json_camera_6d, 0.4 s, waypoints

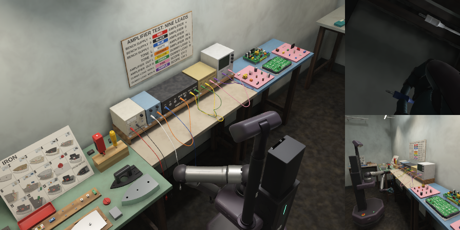R 158 402 2084, 0 -44 90, -100 2 0, 0, tips 17 35 106, 19 55 108, 6 44 64, -10 41 57, -22 41 51. Base. Camera 2113, -6 -76 -65
{"arm": {"position": [0.158, 0.402, 2.084], "rotation": [0.017, 0.897, 0.441, -1.000, 0.018, 0.004], "gripper": 0.000, "thumb": [0.017, 0.035, 0.106], "index": [0.019, 0.055, 0.108], "middle": [0.006, 0.044, 0.064], "ring": [-0.010, 0.041, 0.057], "little": [-0.022, 0.041, 0.051]}, "base": [0.000, 0.000, 0.000]}

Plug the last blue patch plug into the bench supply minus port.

{"arm": {"position": [0.180, 0.386, 2.031], "rotation": [-0.138, 0.893, 0.427, -0.982, -0.179, 0.056], "gripper": 0.000, "thumb": [0.019, 0.041, 0.103], "index": [0.020, 0.049, 0.104], "middle": [0.006, 0.045, 0.063], "ring": [-0.010, 0.042, 0.056], "little": [-0.021, 0.041, 0.052]}, "base": [0.000, 0.000, 0.000]}
